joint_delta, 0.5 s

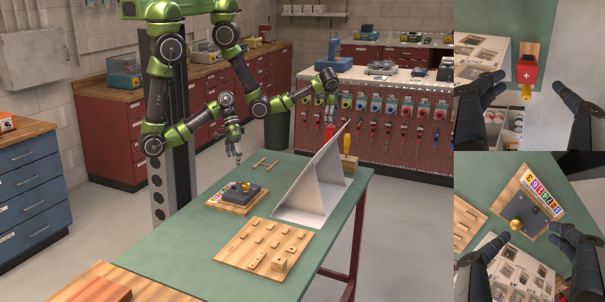R joints -48 -20 139 -38 -111 -105, 276 -77 1076, -3 10 -99, -75 66 9, 62, tips 0 -40 145, 12 39 146, -12 39 146. L joints 21 18 102 -37 -99 -124, 528 460 1113, 3 1 -100, 1 100 1, 76, tips 0 47 145, 12 -46 146, -12 -46 146. Torso joints 796. Base. Camera 1054 -1485 1760, -46 80 -38, 87 49 -3

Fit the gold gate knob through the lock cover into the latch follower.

done
